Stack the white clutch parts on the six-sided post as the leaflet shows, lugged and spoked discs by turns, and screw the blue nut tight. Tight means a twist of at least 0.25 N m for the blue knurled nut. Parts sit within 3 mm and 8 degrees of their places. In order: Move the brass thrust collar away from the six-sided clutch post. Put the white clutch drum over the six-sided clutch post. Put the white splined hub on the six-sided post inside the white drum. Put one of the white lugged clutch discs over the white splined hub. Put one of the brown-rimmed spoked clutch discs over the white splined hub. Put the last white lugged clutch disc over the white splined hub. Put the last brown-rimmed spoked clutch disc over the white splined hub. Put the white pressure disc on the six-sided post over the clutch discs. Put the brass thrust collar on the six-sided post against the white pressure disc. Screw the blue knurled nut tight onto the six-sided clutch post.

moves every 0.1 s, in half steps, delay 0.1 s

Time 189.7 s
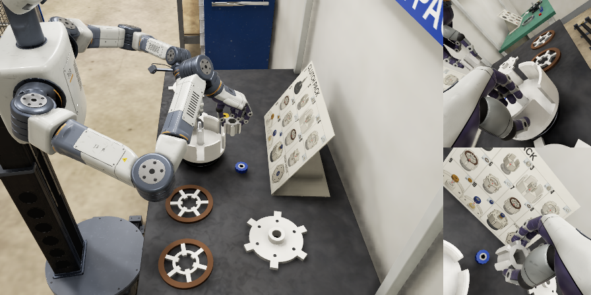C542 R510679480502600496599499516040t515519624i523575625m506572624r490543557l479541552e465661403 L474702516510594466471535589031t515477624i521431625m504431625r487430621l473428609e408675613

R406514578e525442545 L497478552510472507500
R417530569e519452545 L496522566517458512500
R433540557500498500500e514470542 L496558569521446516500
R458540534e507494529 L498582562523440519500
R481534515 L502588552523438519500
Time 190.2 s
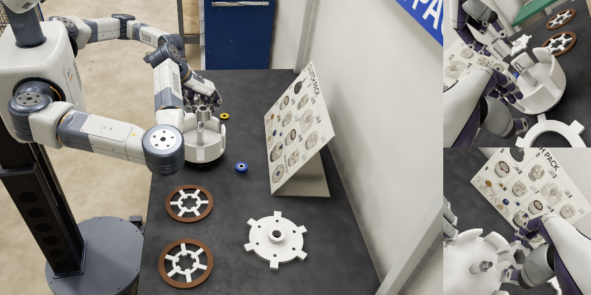C542 R488683498503600495598498518040t515519624i523575625m506572624r490543557l479541552e470650414 L473700529510597480444522580030t515476625i521431626m504431625r487430622l472428609e402667619

R497518503 L504566540521444516500
R500508500 L503538530518454513500
L502514517512470508500
L501504507507484505500
hold
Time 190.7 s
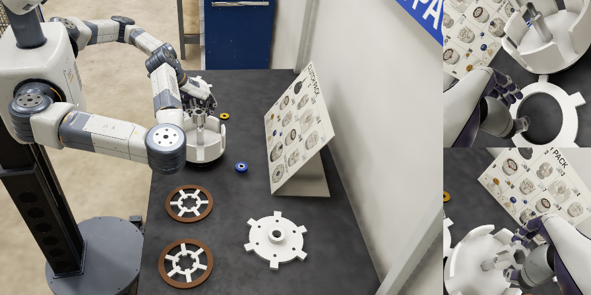C542 R486687500502600495598499518040t515519624i523575625m506572624r490543557l479541552e471652416 L473714540501600498413502550030t515476625i521431626m504431625r487430622l472428609e401671619

hold
hold
hold
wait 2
R503500500
hold
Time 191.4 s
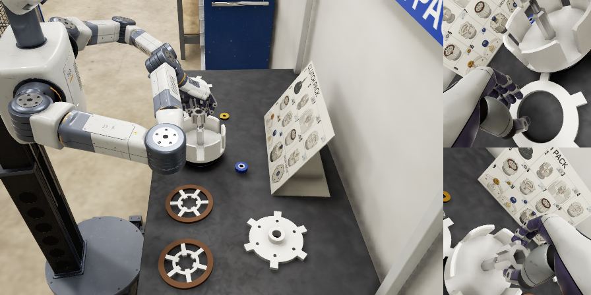C542 R486687500502600495598499518040t515519624i523575625m506572624r490543557l479541552e471652416 L473714540500600500412501548030t515476625i521431626m504431625r487430622l472428609e402671618

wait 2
Lt500501500i500498500m500499500
Lt500508502i501489502m500494502r500505497l501501500
Lt500521501i502476501m500482502r501522485l503514495
Lt500530499i502472500m501471501r502528467l506529480
Lt500528497i502475497m502470499r503523454l506530462
